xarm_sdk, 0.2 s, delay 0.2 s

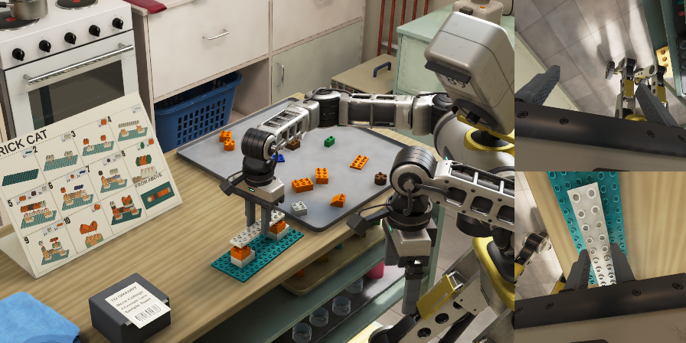R 506 -95 72, 0 0 -100, 72 -69 0, 30. L 319 377 283, 0 0 -100, 0 -100 0, 110. Base. Camera 631 1316 1081, -7 -85 -52, -100 9 0
right.set_servo_cartesian([505.7, -94.9, 71.7, -180.0, -0.3, 46.2])
right.set_gripper_position(235)
left.set_servo_cartesian([318.5, 377.3, 282.9, -180.0, 0.0, 0.0])
left.set_gripper_position(850)
base.move(0.0, 0.0, 0.0)

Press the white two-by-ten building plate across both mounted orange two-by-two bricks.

right.set_servo_cartesian([504.5, -92.0, 63.5, -180.3, 0.2, 45.7])
right.set_gripper_position(0)
left.set_servo_cartesian([318.6, 377.4, 282.9, -180.0, 0.0, 0.0])
base.move(0.2, 0.1, 0.0)
